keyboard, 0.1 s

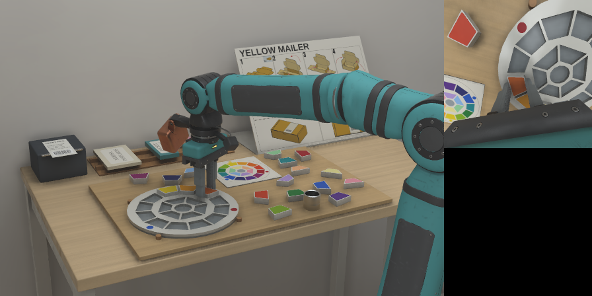R -37 630 1389, 0 100 0, -57 0 -82, 31. Camera 667, 0 36 93, 100 0 0

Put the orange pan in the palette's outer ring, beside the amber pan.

> a1 z13
